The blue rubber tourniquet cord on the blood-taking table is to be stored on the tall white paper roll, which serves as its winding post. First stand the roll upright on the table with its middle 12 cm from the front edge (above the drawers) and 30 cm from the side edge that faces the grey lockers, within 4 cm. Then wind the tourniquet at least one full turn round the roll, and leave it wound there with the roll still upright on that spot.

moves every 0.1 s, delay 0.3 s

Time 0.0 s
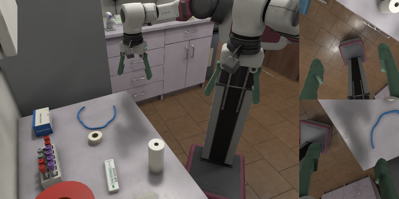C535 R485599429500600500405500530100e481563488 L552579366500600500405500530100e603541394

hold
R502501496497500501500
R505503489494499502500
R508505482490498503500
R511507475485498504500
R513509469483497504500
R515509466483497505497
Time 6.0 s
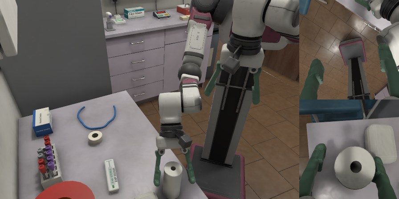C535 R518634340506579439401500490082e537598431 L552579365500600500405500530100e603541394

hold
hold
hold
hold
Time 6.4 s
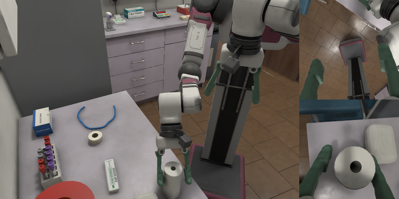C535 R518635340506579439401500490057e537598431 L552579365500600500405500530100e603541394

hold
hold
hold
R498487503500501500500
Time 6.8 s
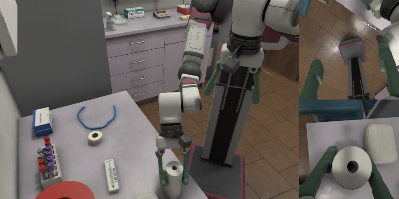C535 R518635340506579439401500490045e537598431 L552579365500600500405500530100e603541394

R494476508500502500500
R485478522500506500500
R476486536500510500500
R470494543499513500500
R469499544500513500500
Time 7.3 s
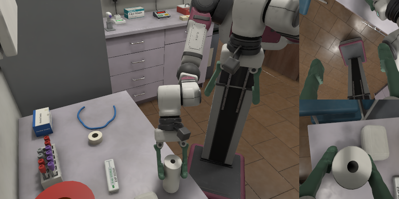C535 R516628343505579439400500492045e536598432 L552579365500600500405500530100e603541394

R469500545500513500500
R469500545500513500500
R469501545500513500500
R468501545501513500500
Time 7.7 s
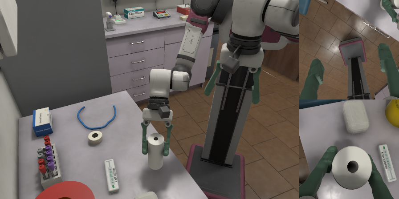C535 R503626361493578438401500511045e530606445 L552579366500600500405500530100e603541394

R468500546501514500500
R469500545500513500500
R471501543500512500500
R473503539500512500500
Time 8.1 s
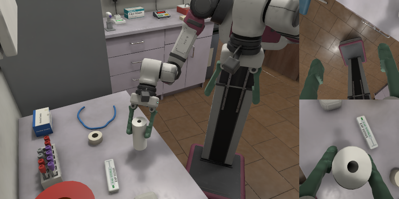C535 R489626381481579441405500531045e522611461 L552579365500600500405500530100e603541394

R482512526500508500500
R493520512500503500500
R499520503
R500513500
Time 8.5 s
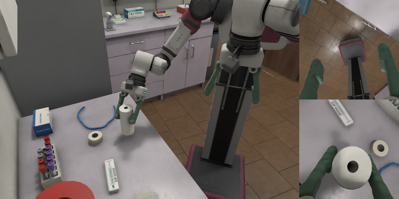C535 R476627399471578445412500548045e512609480 L552579366500600500405500530100e603541394

R501507500
hold
hold
hold
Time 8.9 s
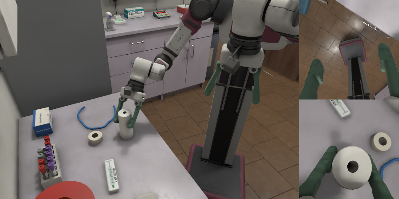C535 R475635400470579446413500549045e514610484 L552579365500600500405500530100e603541394

R500500500500501500530 L500500500
hold
hold
hold
